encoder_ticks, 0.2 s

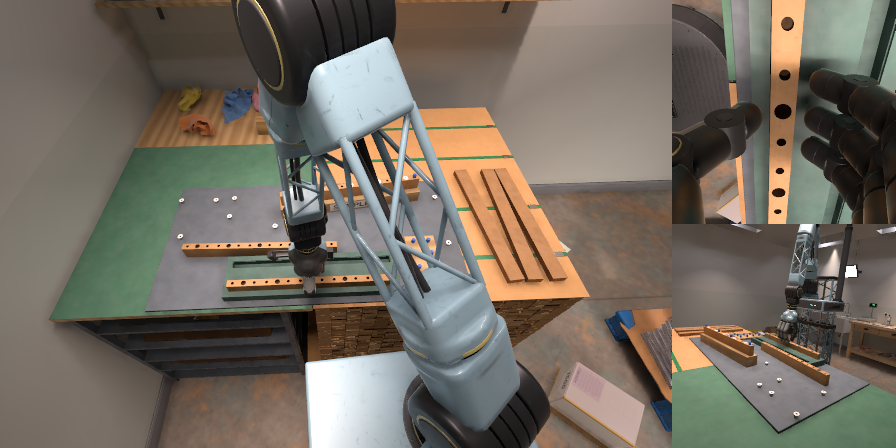R joints -34 37 -6 133 19 9 14, 470 219 90, 4 1 -100, 100 -7 4, 32, tips 0 -29 176, 30 27 178, 0 26 178, -30 26 178. Torso joints 728. Camera 14 195 939, 60 -7 -80, -11 -99 0
1664,2463,1980,3566,2269,2147,2204,32,0,-29,176,30,27,178,0,26,178,-30,26,178,728

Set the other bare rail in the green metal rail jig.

1641,2456,1958,3518,2263,2224,2218,33,0,-29,176,30,27,178,0,26,178,-30,27,178,728
